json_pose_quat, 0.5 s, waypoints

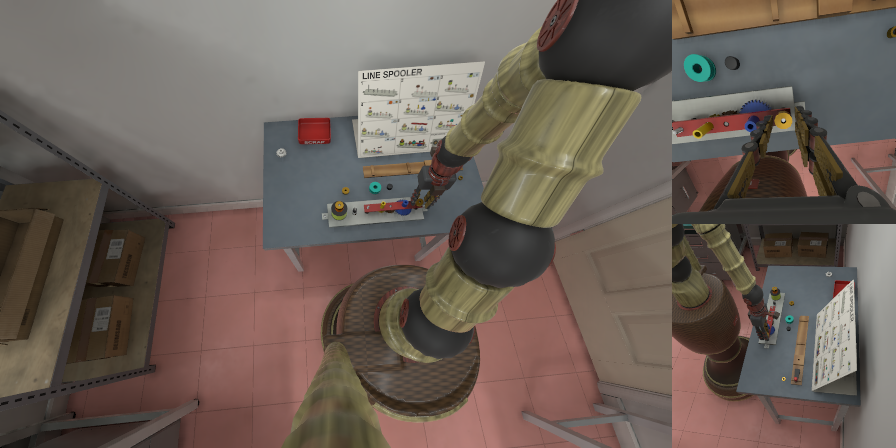R 419 -118 74, 0 0 -100, -3 -100 0, 35. Camera 32 187 891, 36 -1 -93, -4 -100 0
{"arm": {"position": [0.419, -0.118, 0.074], "rotation": [0.002, 1.000, -0.016, 0.001], "gripper": 0.035}}

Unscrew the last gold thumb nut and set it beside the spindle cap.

{"arm": {"position": [0.420, -0.117, 0.072], "rotation": [0.003, 1.000, -0.015, 0.000], "gripper": 0.019}}
